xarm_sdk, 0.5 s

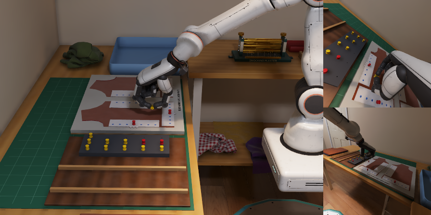R 594 -95 71, -2 -7 -100, 99 -15 -1, 0, tips 24 52 154, 26 79 156, 9 63 91, -15 60 82, -31 59 74. Base. Camera 562 1293 785, 0 -89 -46, -100 0 1
arm.set_servo_cartesian([594.2, -95.0, 71.3, -179.6, 4.3, 81.7])
arm.set_gripper_position(0)
arm.move_thumb(24.5, 52.3, 154.1)
arm.move_index(25.9, 79.4, 156.2)
arm.move_middle(9.1, 63.5, 91.4)
arm.move_ring(-14.6, 59.6, 81.9)
arm.move_little(-30.8, 58.5, 74.3)
base.move(0.0, 0.0, 0.0)

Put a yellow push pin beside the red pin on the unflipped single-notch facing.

arm.set_servo_cartesian([573.9, -90.7, 77.2, -179.7, 12.0, 68.9])
arm.move_thumb(24.3, 55.3, 153.0)
arm.move_index(26.9, 76.7, 154.3)
arm.move_middle(9.0, 63.1, 91.7)
arm.move_ring(-14.8, 59.4, 81.6)
arm.move_little(-29.9, 58.0, 74.6)
base.move(0.2, 0.0, 0.0)
